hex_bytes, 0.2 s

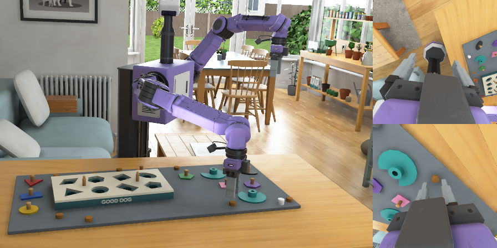R 181 599 1383, 0 100 -1, -39 0 -92, 34. L 407 291 2001, 0 100 0, -35 0 -94, 94. Base. Camera 658, 1 26 96, 100 -5 0

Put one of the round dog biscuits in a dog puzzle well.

82380E892800800800B14800800800800800800000800800800
